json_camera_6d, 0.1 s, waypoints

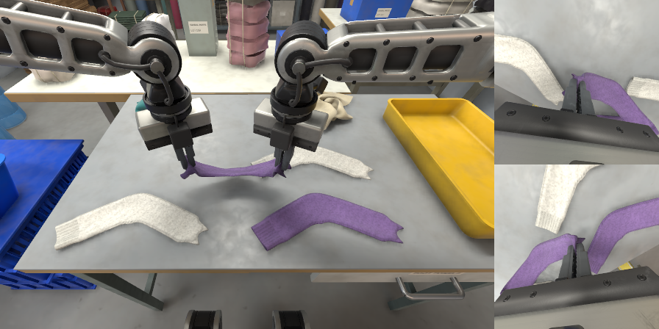R 71 -5 429, 1 66 75, 89 33 -30, 3. L -121 -7 433, -1 66 75, 91 -31 28, 4. Base. Head 0 49. Camera 1158, 0 -66 -75
{"right": {"position": [0.071, -0.005, 0.429], "rotation": [0.448, -0.676, 0.585, 0.894, 0.332, -0.302], "gripper": 0.003}, "left": {"position": [-0.121, -0.007, 0.433], "rotation": [-0.421, -0.686, 0.594, 0.907, -0.314, 0.280], "gripper": 0.004}, "base": [0.000, 0.000, 0.000], "head": [0.000, 0.850]}

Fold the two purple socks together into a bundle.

{"right": {"position": [0.140, 0.020, 0.419], "rotation": [0.480, -0.660, 0.577, 0.877, 0.360, -0.317], "gripper": 0.000}, "left": {"position": [-0.051, 0.020, 0.421], "rotation": [-0.368, -0.699, 0.613, 0.930, -0.276, 0.243], "gripper": 0.001}, "base": [0.000, 0.000, 0.000], "head": [-0.001, 0.853]}
